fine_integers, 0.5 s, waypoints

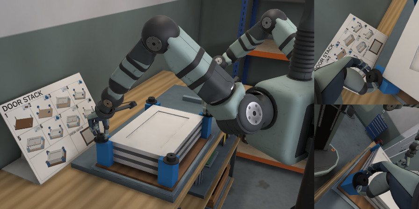R 442 -51 155, 2 0 -100, -45 89 -1, 33, tips 13 18 104, 20 63 105, 5 64 105, -8 36 47. L 490 424 157, -1 -1 -100, -98 -18 1, 35, tips 14 -14 104, 20 -61 105, 5 -63 105, -8 -36 47. Base. Camera -424 838 716, 74 -53 -41, -57 -82 3
44157,-5085,15528,-7297,30406,-88,3294,1290,1790,10418,2002,6337,10527,506,6351,10548,-829,3604,4698,49003,42430,15674,23984,-20015,31,3525,1404,-1404,10404,2040,-6123,10480,517,-6255,10495,-821,-3585,4699,0,0,0

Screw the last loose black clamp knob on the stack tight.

44139,-5083,15476,-21508,22861,-134,3510,1287,1550,10416,2000,6351,10524,495,6311,10542,-824,3406,5404,49059,42470,15660,30767,-6080,3,3580,1298,-1438,10416,2040,-6232,10480,517,-6331,10493,-816,-3384,5459,-18,13,3
